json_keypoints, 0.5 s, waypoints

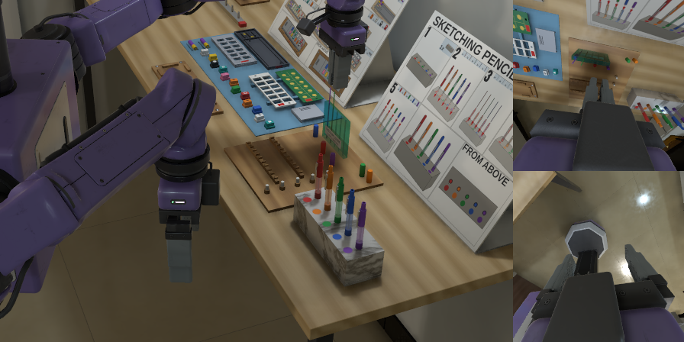R 341 -202 246, 0 0 -100, 0 -100 0, 94. L 579 402 176, 0 0 -100, 41 -91 0, 9. Base. Camera 442 -1065 953, -1 83 -56, 100 2 2
{"right": {"points": [340.5, -201.8, 365.6, 340.6, -144.7, 245.7, 340.8, -258.7, 245.5]}, "left": {"points": [578.9, 402.7, 296.3, 584.5, 388.9, 176.3, 572.5, 415.2, 176.3]}, "base": [0.0, 0.0, 0.000]}

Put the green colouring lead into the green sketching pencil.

{"right": {"points": [340.6, -201.9, 365.7, 340.7, -144.8, 245.7, 340.9, -258.8, 245.6]}, "left": {"points": [581.6, 446.7, 281.4, 587.9, 433.9, 161.4, 575.6, 460.6, 161.4]}, "base": [-0.1, 0.0, 0.000]}
